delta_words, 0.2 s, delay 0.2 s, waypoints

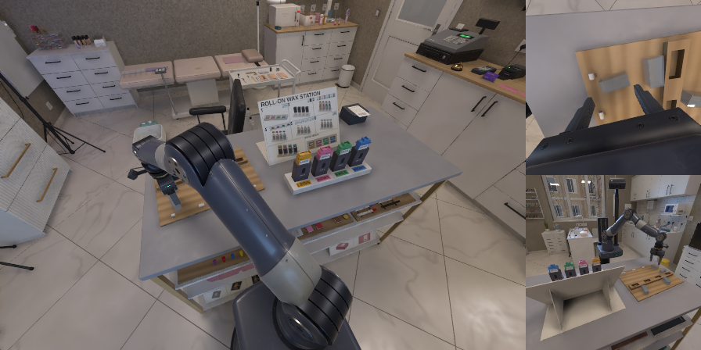R -342 614 459, 0 100 0, -55 0 84, 74. Base. Head -18 48. Camera 1575, 0 74 67, 100 0 0

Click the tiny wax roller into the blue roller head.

R left 12 down 15 near 3 ccw 2 B500500500 E503500
